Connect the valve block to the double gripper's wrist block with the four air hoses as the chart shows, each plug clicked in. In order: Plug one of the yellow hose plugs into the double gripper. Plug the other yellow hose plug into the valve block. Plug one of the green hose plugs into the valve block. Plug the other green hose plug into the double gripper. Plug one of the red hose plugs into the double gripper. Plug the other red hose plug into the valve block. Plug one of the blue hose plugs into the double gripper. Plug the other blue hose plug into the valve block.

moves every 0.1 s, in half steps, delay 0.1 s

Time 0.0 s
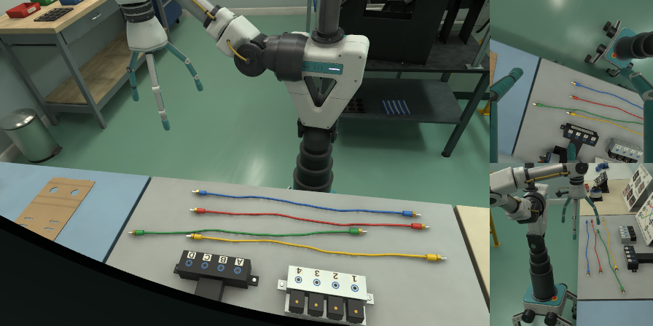C544 R439603407500600500593500465175t500404700i583548700m417548700e426544494

R504498501
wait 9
B499500503
B495498509
B491496518
B486494528
R500498503 B482493537
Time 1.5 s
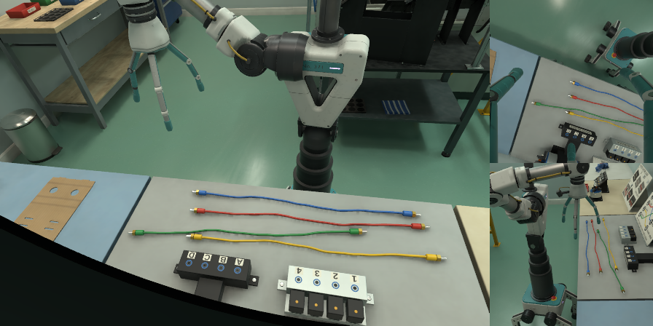C544 R440603406500600500594500467175t500404700i583548700m417548700e425544493

B477491546
B474489554
B470487561
B468486567
B465485572
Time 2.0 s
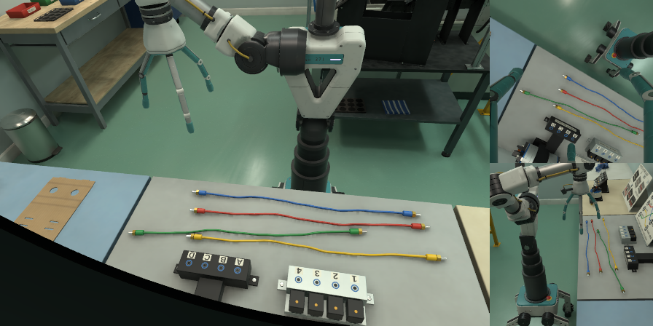C544 R450603401500600500599500484175t500404700i583548700m417548700e420544485

B463483577
B461482580
B460482582
B460482584
B460482584
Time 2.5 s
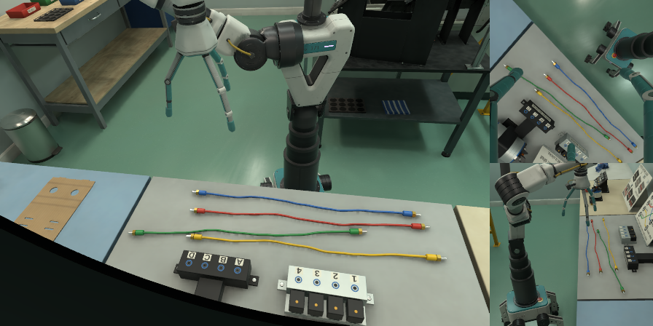C544 R466603398500600500600500509175t500404700i583548700m417548700e416544469

B460482583
B461483580
B463483577
B465484573
B467485568
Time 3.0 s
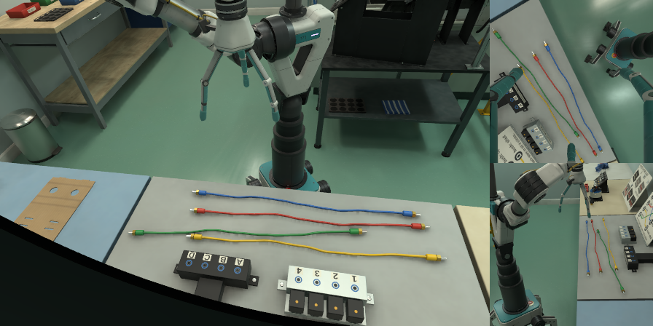C544 R487603399500600500591500541175t500404700i583548700m417548700e416544452

B470487561
B474489554
B478491546
B482493538
B486494529
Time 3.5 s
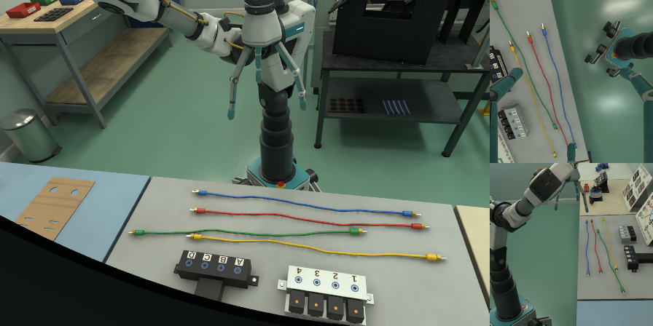C544 R500603404500600500580500560175t500404700i583548700m417548700e420544440

B490496520
B495498510
hold
hold
hold
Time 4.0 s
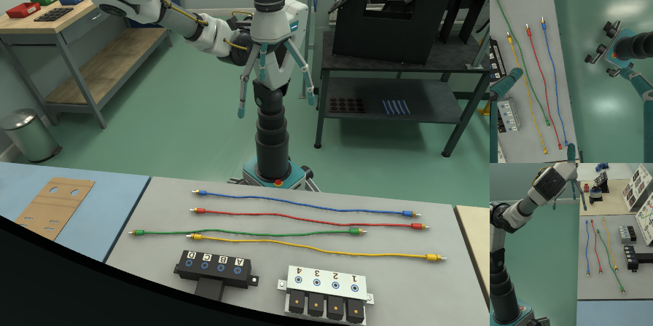C544 R503603406500600500576500565175t500404700i583548700m417548700e421543437

hold
R500500502
R501510502e499506506
R504526501e503512513
R504544501e506522518
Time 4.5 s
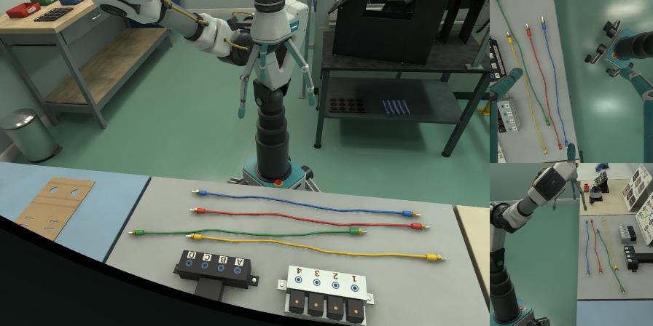C544 R504603405500600500576500565175t500404700i583548700m417548700e421544437

R504562501501500502500e506534516
R502564500e505544512
R502562500e504552509
R501558502e500558506
R501556502e500560506
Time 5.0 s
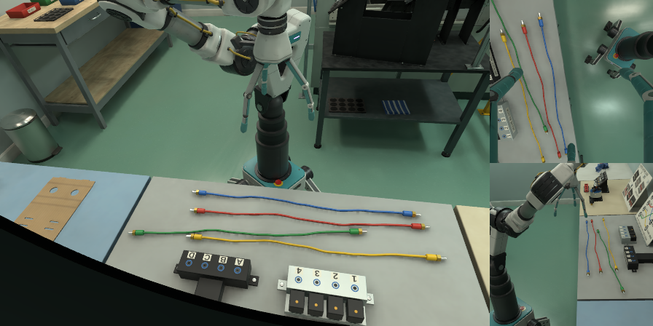C544 R504614405499600501576500565175t500404700i583548700m417548700e423549440

R499556504e498562508
R499554504e500560510
R499550506e499560512
R499538506498500500500e500558516
R496522507e499540520
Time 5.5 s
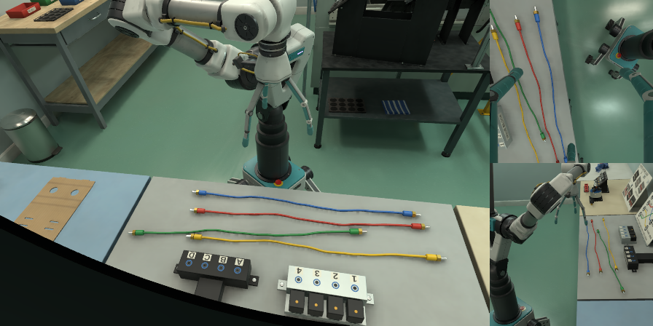C544 R504626405499600501576500565175t500404700i583548700m417548700e424559442

Re498522516
hold
R499498506500500500500
hold
hold
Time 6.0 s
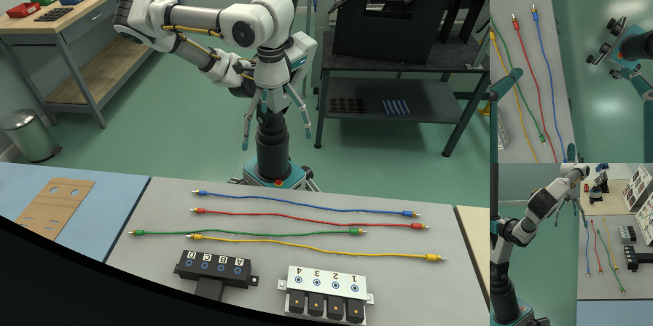C544 R503628406500600500576500565175t500404700i583548700m417548700e424564446

hold
R497502497499490498500t500504500i496498500m504498500
R488508491499480498500t500510500i492495500m508495500
R474516481497458495500t500512500i490494500m510494500
R462524470495440495500t500511500i490495500m510495500
R452532461496418493500t500511500i490495500m510495500
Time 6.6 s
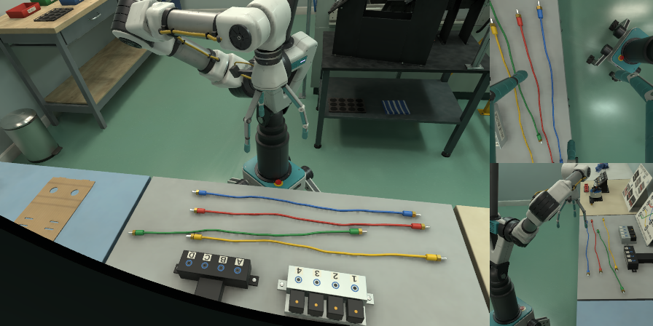C544 R502630404501600500570500572159t500414700i575543700m425543700e421567444

R447536456494402490500t500511500i491495500m509495500
R446536453494392490500t500511500i491494500m509494500e444624453
R447536456497388489500t500511500i491494500m509494500e456596477
R449532456497388489500t500511500i491494500m509494500e468572490
R452532459499388489500t500511500i490495500m510495500e476552498
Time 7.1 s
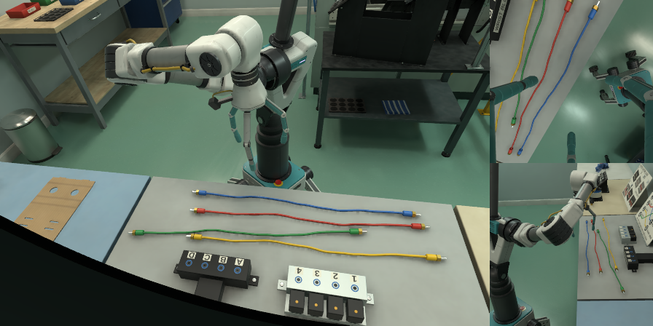C544 R493636396508600499522499598127t500431700i561535700m439535700e410589435

R454532460500386490500t500511500i490495500m510495500e485530500
R454532460502386490500t500511500i490495500m510494500e496510501
R456530460504386491500t500511500i490494500m510494500e504498493
R456528460506386491500t500512500i490494500m510494500e512490484
R459528459508386492500t500512500i490494500m510494500e524474479
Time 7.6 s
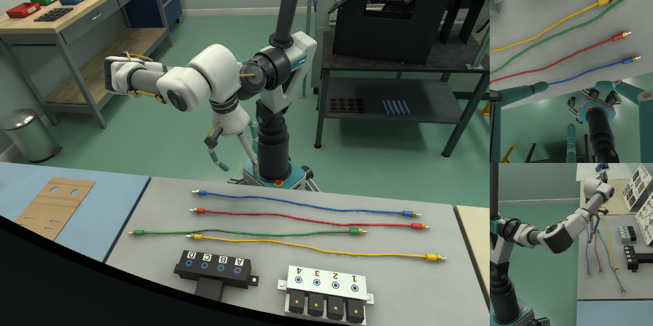C544 R483643387513599510442500581087t500451700i544526700m456525700e407595435

R461528459508386492500t500512500i490494500m510494500e536454478
R461528459510388494500t500512500i489494500m511494500e544448474
R463528460509388496500t500513500i489494500m511494500e549450467
R463528460511386499500t500512500i489494500m511494500e553454460
R463530460510386500500t500506500i491494500m505497500e557452461
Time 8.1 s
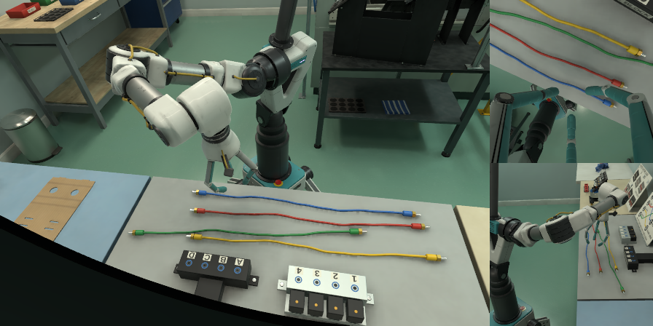C544 R475649380505597524402500519048t500472700i527516700m473516700e413587431

R462530462512386503500t500504500i495497500m505497500e557458461
R462530464511386505500t500504499i496498499m505497499e554462466
R460532461509386506500t500510497i490494496m513493496e542482465
R456534460509386506500t500499500i499500500m501499500e526500469
R451538457508388508500t500496501
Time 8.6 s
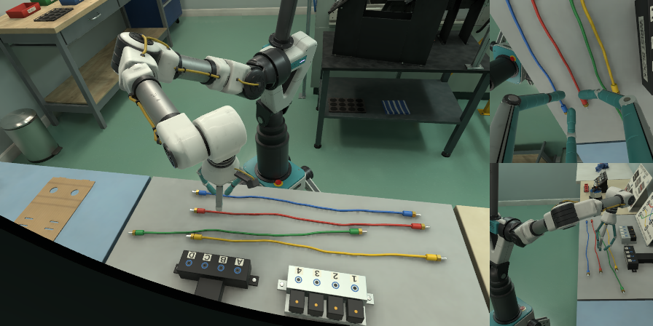C544 R467655373485595528412500452026t500481699i517510699m483510699e424578424

R446542453508392510500i505503502
R442542451504406509500
R442540452502422507500
R450534461501446504500
R460526469501466504500
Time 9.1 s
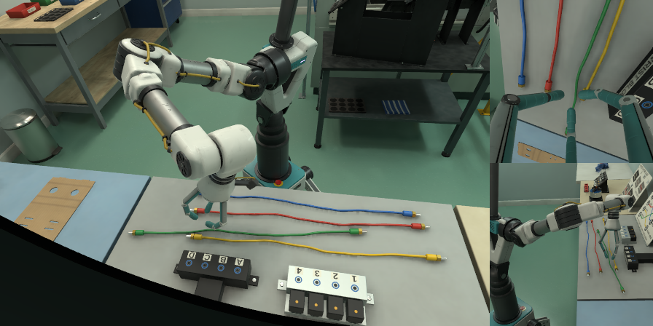C544 R455663363464592514465500406028t500480699i517510699m483510700e424582422

R476516482
R488506491500492502500
hold
hold
hold
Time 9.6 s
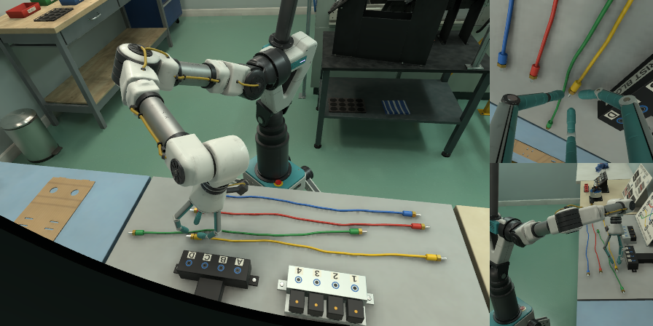C544 R449667357460592507484500401028t500480699i517510699m483510700e422584421

hold
hold
R501494504
R500494506
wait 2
R501496504
hold
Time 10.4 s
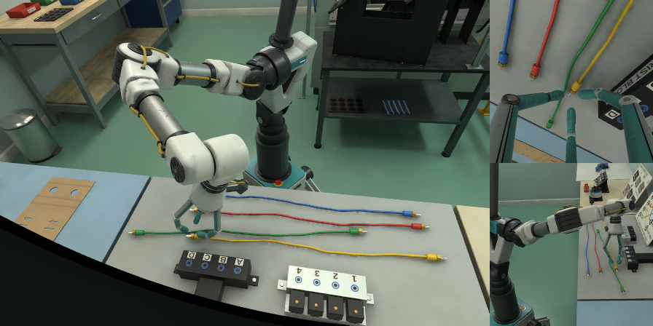C544 R449667357460592507484500401028t500480699i517510699m483510700e422584422

hold
R500498502498500491500t500502499i498498499m503499499
R496502501497500481500t500506498i492495497m508496497
R490506498493498461500t500502499i497498499m503498499
R486512497490498448500t500498501i502501501m497501501
R487520495489498444500
R489526495490498448500i503502501m497502501
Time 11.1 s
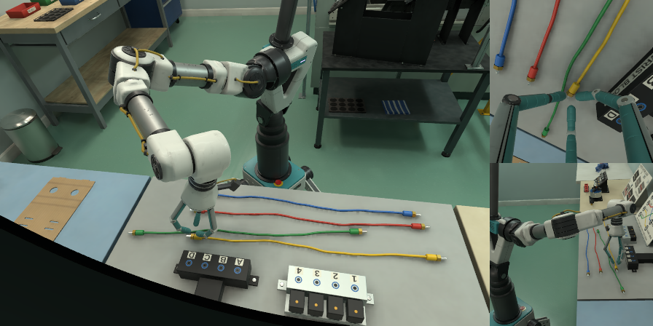C544 R448668356475597504485500401020t500482698i514508698m486508698e415588427

R493530496495498464500
R496530499497500479500
R498528500499500489500
R501524496499500498500
R500516492500500506500
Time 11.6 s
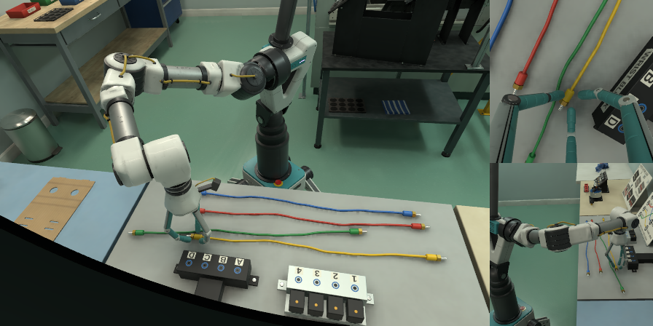C544 R449674355499600500485500401026t500480699i517510699m483510699e407595435

R502508490502500517500
R506502491504500534500
R512500495506500549500
R513502499508500558500
R512506501509500556500
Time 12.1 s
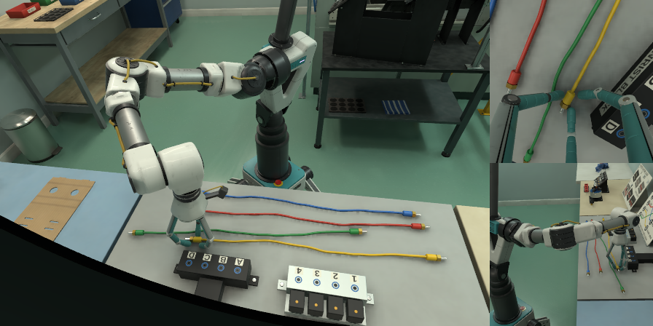C544 R448676353486599502486500401026t500480699i516509699m483510699e411595428

R508508502506500543500
R503510503t500502500i501501502m502499500
R499510504501500513500t500505500i500499502m504498500
hold
Rt500499500i505501503m504498500
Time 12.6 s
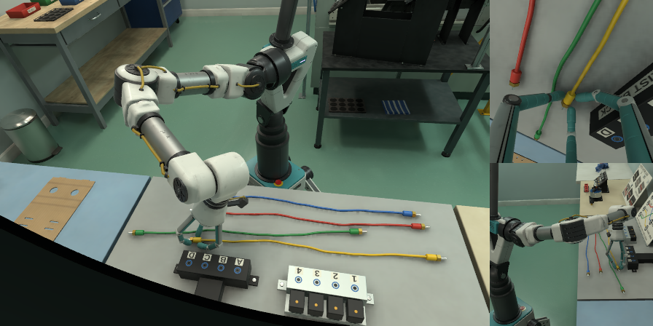C544 R449677353461592505486500401019t500482699i510508697m485509699e419595417

Rt500499500m504497500
Rt500507498i499497500m506496497
Rt500514495i492493497m513492494
Rt500519493i486490494m519488491
hold
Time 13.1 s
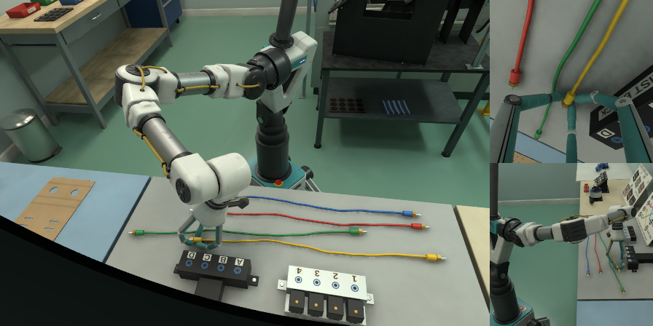C544 R448677353460591505486500401014t500484699i508507697m488508699e420595417

R498500501t500516496i489489495m518487492
R500496502t500515496i494488497m518486492
R500490502
R500482502
R499468504i495488496m517485491
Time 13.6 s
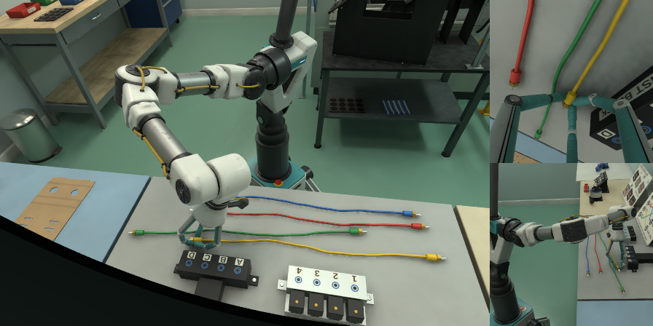C544 R448677353460591506486500401011t500485699i503506696m490508699e420595417

R499460504
R501466504
Rm515485491
R501490502
Ri495488496m515484491
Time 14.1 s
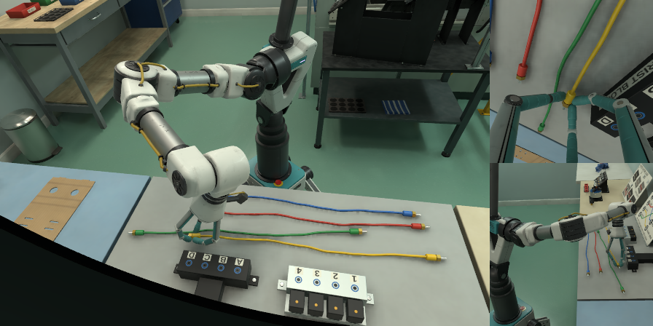C544 R448672353460591505486500401011t500484699i503506696m490508699e420593418

hold
hold
R499502504
R499506504i496489497m514484492
R501516504
R501520502
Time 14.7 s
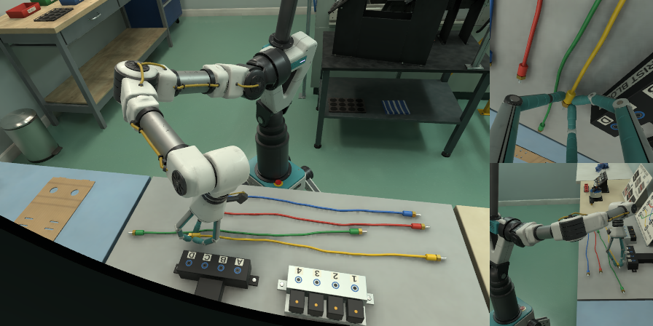C544 R448672353460591505486500401011t500483699i504505696m490507699e420593418

R501522502
R500518502t500513496i497492498m511488494
R499512504t500504499i499497499m504496498
Rt500499500i501500500m499500500
Rt500499500i501501500m499501500
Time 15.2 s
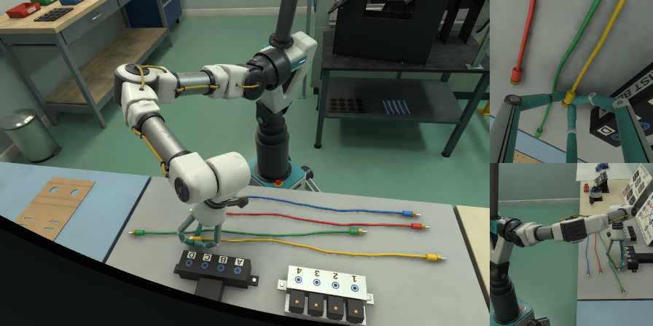C544 R448676353460591505486500401011t500483699i504505696m490507699e420594417

Rt500499500i502501500m498501500
Rt500498500i502501500m497501500
Rt500497500i503501500m497501500
Rt500498500m498501500
Rt500501500i507502502m497502501
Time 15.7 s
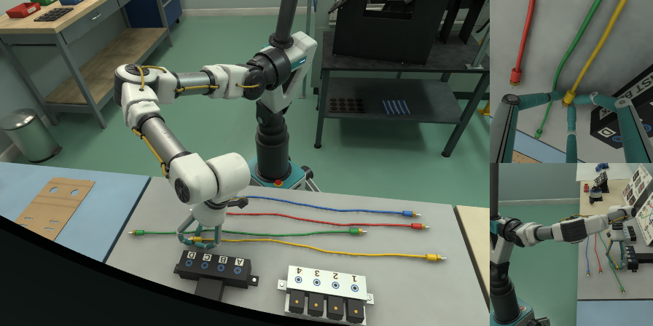C544 R448676353460591505486500401017t500480699i506507696m487508699e420594417

Ri508502502
R501494502t500501500i507502502m497501500
R500488506i508502502
R500480510i507502502m499500500
R500466516i507502502
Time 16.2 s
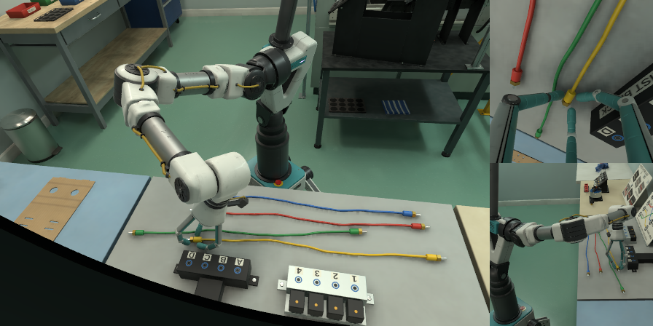C544 R448676353460591505486500401024t500480699i513509698m483510699e420594417

R499456520i503501501
R501454521i499500500e503474513
R500460518e507470512
R501472513
hold
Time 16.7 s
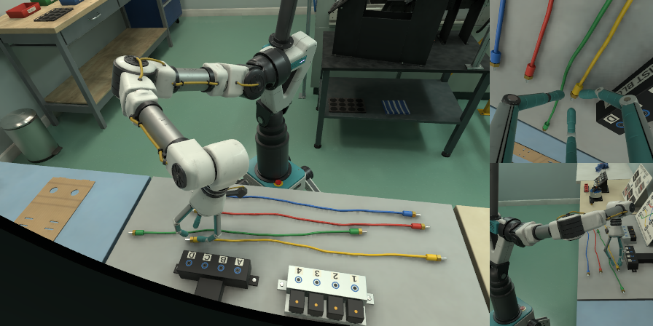C544 R448670356460591505486499401028t500480699i518511700m482510700e419590420

hold
hold
R500504498500496500500t500501500i499499500m501499500
R504512491500490500500
R506524485500484500500
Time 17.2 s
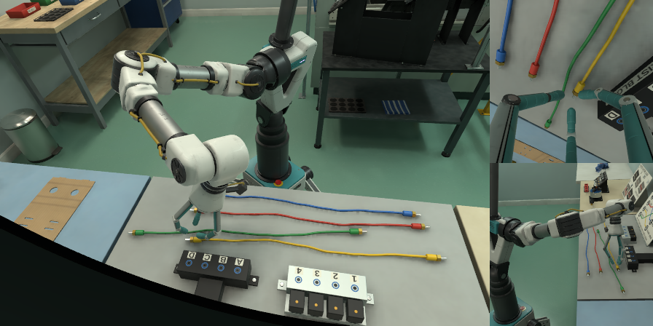C544 R448668356460591505487500401026t500481699i517510699m483510700e420588421

R506532485500482500500
R505534489
R503530495
R500526500
R501522502
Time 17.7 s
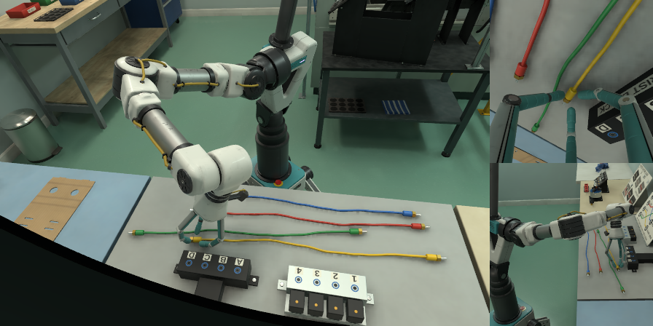C544 R449674353459591502495500400025t500481699i517510699m483509699e420591419

R501518504
R499514504
Ri504501502
Ri507501503
R497508503501500502500t500505500i502499503m504498500
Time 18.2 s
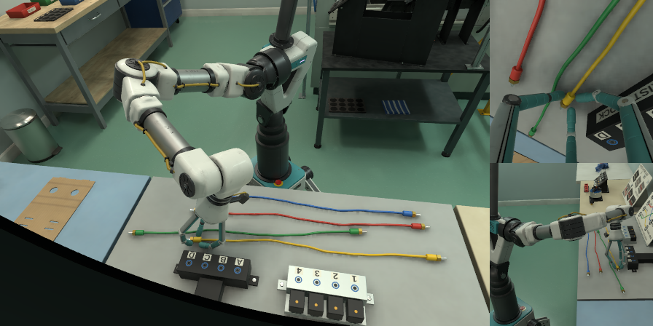C544 R449677353460592501496499400022t500481699i511508697m483509699e420592418

Ri502499503
Rt500501500i506501503m504498500
Rt500499500m504497500
Rt500505498i500497500m505497498
Rt500512496i493493498m511493495
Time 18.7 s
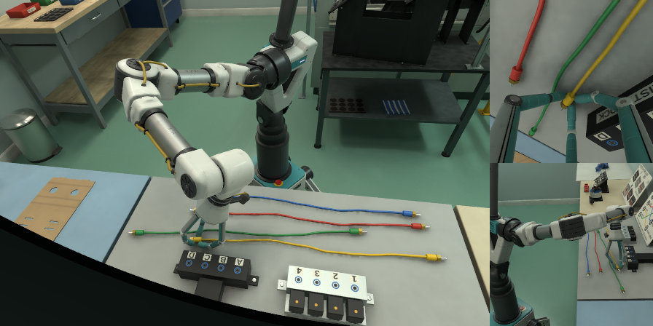C544 R449677353459591501496500400016t500483700i509508697m488507700e420592418

Rt500518494i485488494m517489492
Rt500518494i486488494
R498502501t500517495i489487494m509489495
R498498501
R498494501m508488496
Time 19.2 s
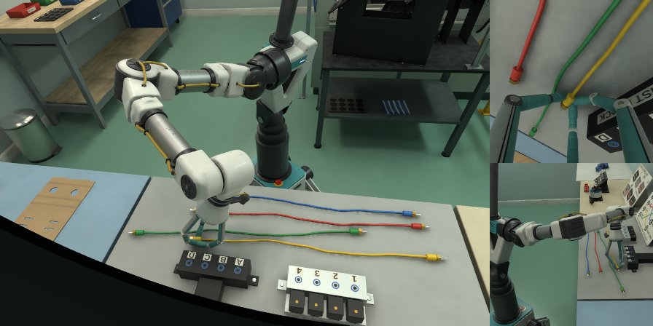C544 R449677354459591502496500400008t500485698i504507696m494506697e420592418

R498486501i491486495
R498476501
R499464504t500515495i495488496m505490497
R501462504t500512496i498490497m501492498
R501472504
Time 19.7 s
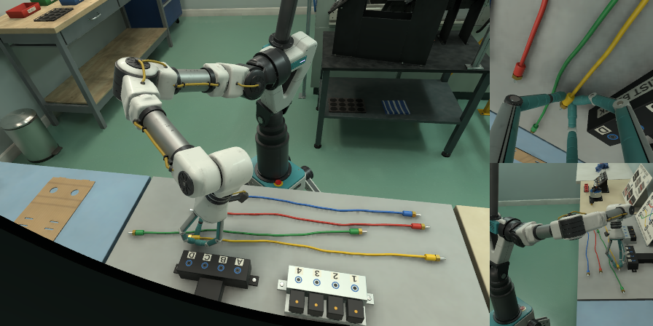C544 R449674353459591502496500400008t500484699i504506697m494505697e420591418

Rt500514495i498489497
Rt500516495m501492499
hold
Rt500514496m500492499
hold
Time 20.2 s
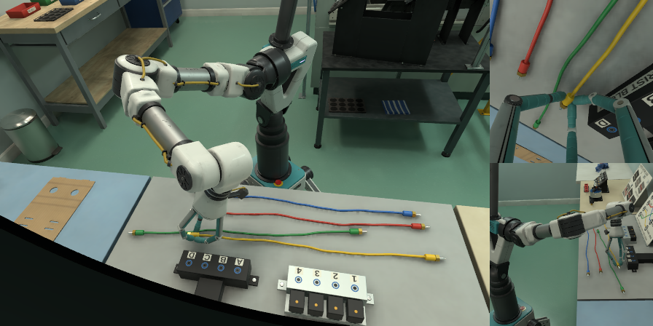C544 R449672353459591502496500400009t500484699i504506697m493505698e420590419

R500494502499502496500t500522492i491484493m508486495
R500488502498508491500t500528489i485480489m515483491
R496478499497520481500i485479489m515482491
R493466496493532469500t501529489m514482491
R489456495490544458500
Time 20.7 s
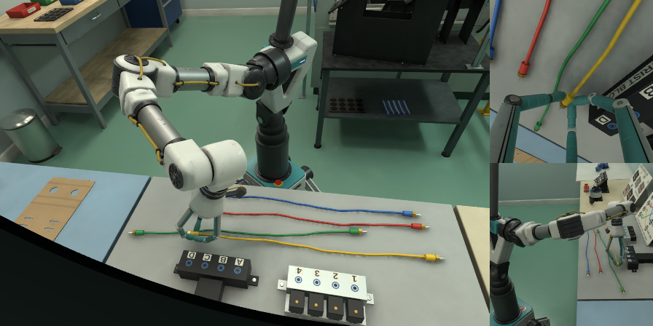C544 R449670353464593503490499401007t500484699i503505696m493505697e419590420

R487452495486552449500
R486452497482556442500t501530488i487479490m513482492
R486456497476556440500
R486462499471558441500
R486468499467558442500t501529488i488479490m512482492
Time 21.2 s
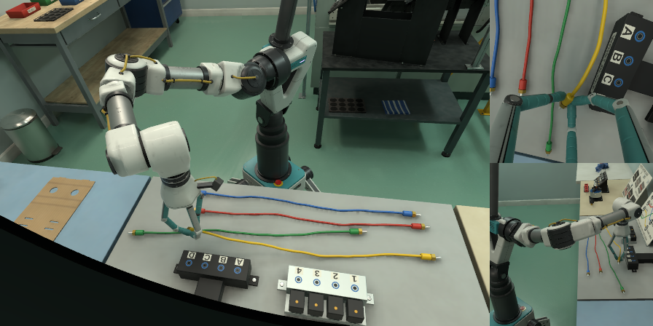C544 R449662351500600498456498410007t500484699i503505696m493505697e410594431

R487474501462558445500
R489480501457558448500
R491484502454558453500i488478491m510482493
R494486500451560457500
R497490497450560463500t501532487i485476488m514480491
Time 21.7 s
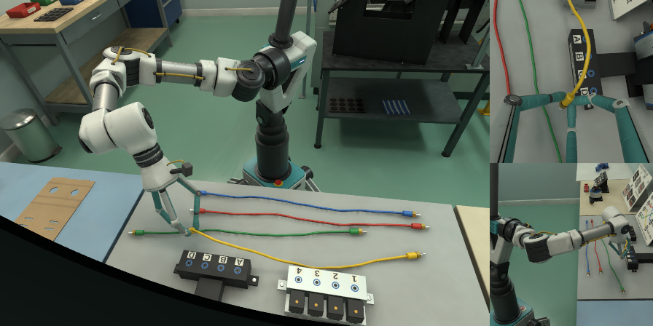C544 R448658348527590466424498435007t500484699i503505696m493504697e398598455

R499492496446562468500t501530488i487477489m512481492
R501494496449560473500t501527489i489478490m509482493
R503494497455554481500t501528488i488476489m511481492
R505496497460548486500i490477491m509482494
R507498496466542489500t501530488i490478491m508482494e531430510
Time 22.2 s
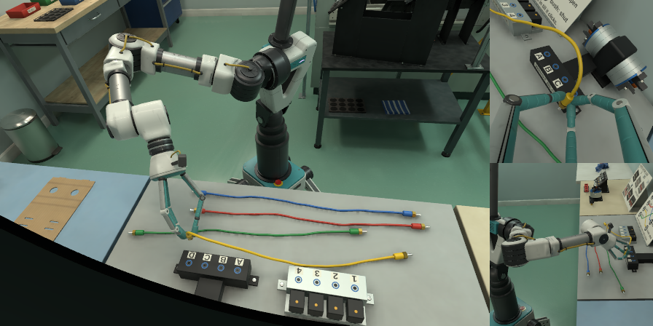C544 R447656344520568430404498471007t500483699i503504696m493504697e396598477

R510502492469540492500e509480488
R509502488471540493500e479552470
R505502481472542495500t501531488i488477490m510481493e465592450
R498500468472542497500t501534485i485475487m514479490
R495500462473538500500t501537484i481473485m518477488
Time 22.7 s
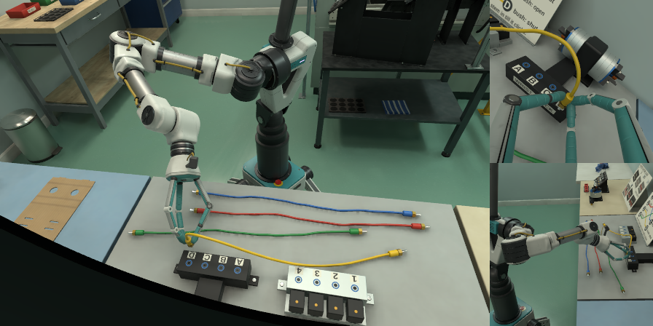C544 R448656342504554416400499495007t500483699i502504696m493504697e397596476

R495500462479528501500i480472484m519476487
R497500470485516500500
R498500483t501534486i485474487m515478490
R498498493496504501500t501527490i493479492m509483494
hold
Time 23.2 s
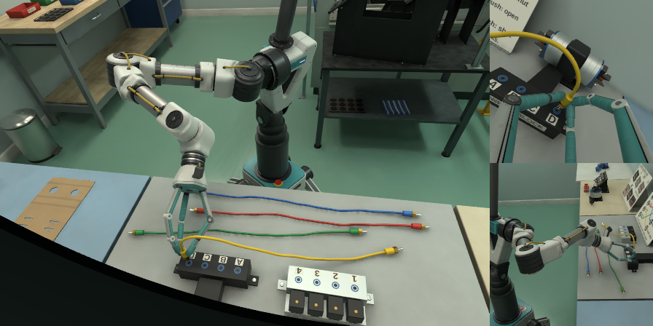C544 R446657335489543410401500512007t500483699i501504695m492503697e394607465

hold
Rt501531488
hold
hold
Rt501529488
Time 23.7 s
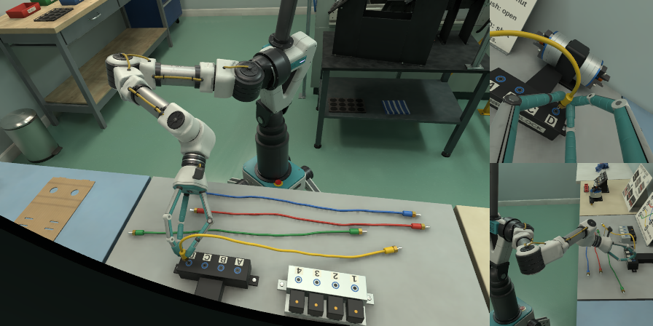C544 R445657334488542410401500513007t500483699i501504695m492503698e394607464

hold
hold
Rt500531488
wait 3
Rt500530488i493479493
hold
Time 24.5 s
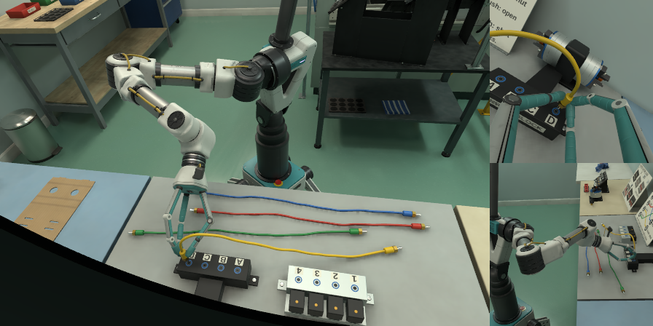C544 R445657334488542410401500513007t500482699i501504695m492503698e394607464

hold
hold
hold
hold
R503500503501500502500
R505502503504500507500
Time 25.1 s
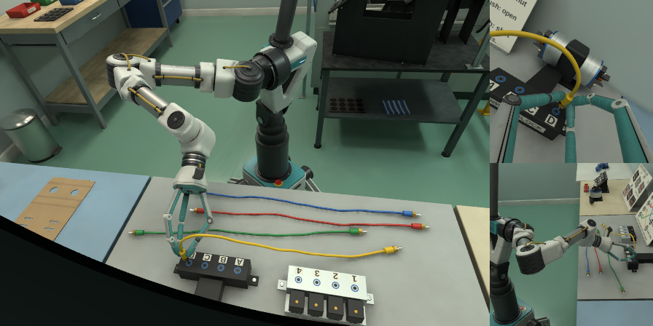C544 R445657334488542410401500513007t500482699i502504696m492503698e394607464

R508506502508500510500
R508510500507500512500t500531487i493479492m510483493
R506510501506500510500
R502512500
R501508502t500530488
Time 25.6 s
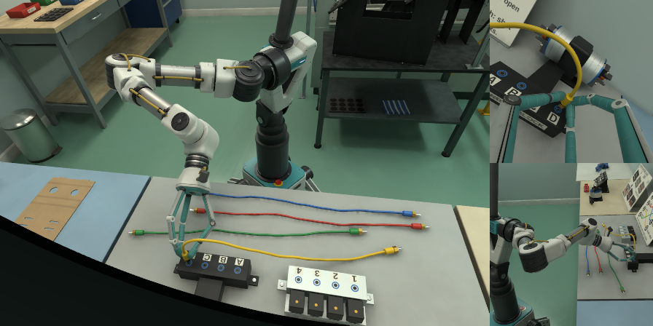C544 R446659334486545412401493513007t500483699i502504696m492503698e395606461

R501506504
R501504504
hold
Rt500533486i489477490m513480491
Rt500536484i486475487m517478488
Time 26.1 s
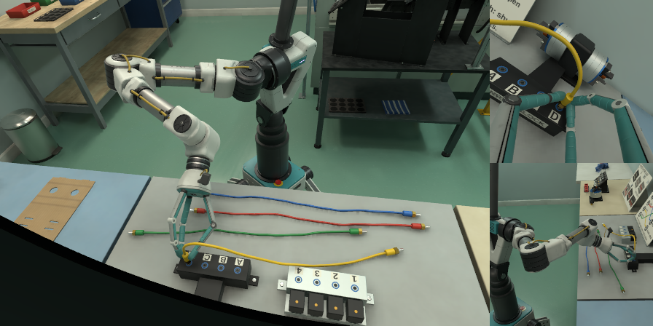C544 R446660334485545412401492513007t500483699i502504696m492503698e395606460

Rt500538483i482473485m521476486
Ri483472485m520476486
hold
Ri484472486
R502502500502500500500
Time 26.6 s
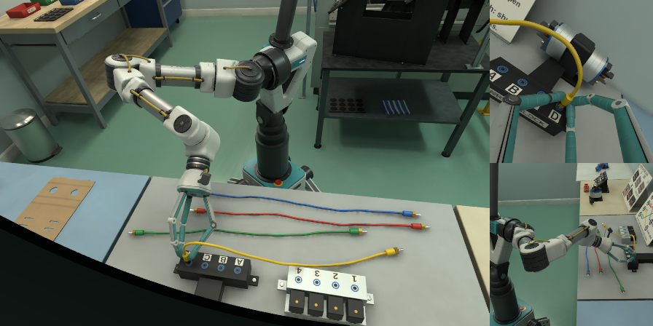C544 R446660334485545412401492513007t500483699i501504695m493503697e395606460

R500508500504500501500m519476487
R500514500
R498518501
R495522503i485471486m518476488
R495520503
